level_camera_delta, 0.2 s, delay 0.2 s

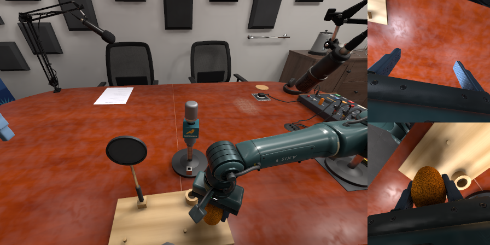R 79 449 209, 0 100 1, -90 0 44, 53. L -431 211 247, 0 100 0, -100 0 -9, 110. Base. Camera 525, 0 58 81, 100 0 0

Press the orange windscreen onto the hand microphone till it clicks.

R481390546494512503498 L500500500 B500500500
